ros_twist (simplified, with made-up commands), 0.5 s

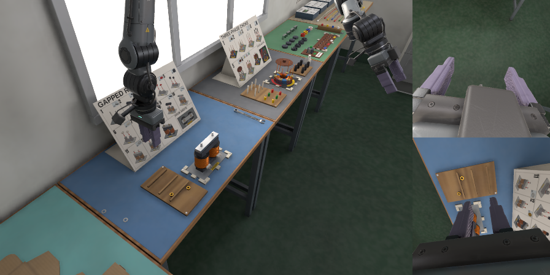R 79 -672 229, 0 0 -100, -99 -14 0, 31. L 563 0 334, 71 0 -71, 0 -100 0, 94. Base. Camera 647 -1016 799, -52 54 -66, 73 68 -1

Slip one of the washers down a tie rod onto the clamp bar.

right_twist: {linear: {x: -0.058, y: -0.232, z: 0.069}, angular: {x: 0.01, y: 0.00, z: 0.00}}
right_gripper: {position: 0.028}
left_twist: {linear: {x: 0.000, y: 0.000, z: 0.000}, angular: {x: 0.00, y: 0.00, z: 0.00}}
left_gripper: {position: 0.094}
cmd_vel: {linear: {x: 0.000, y: 0.000}, angular: {z: 0.000}}
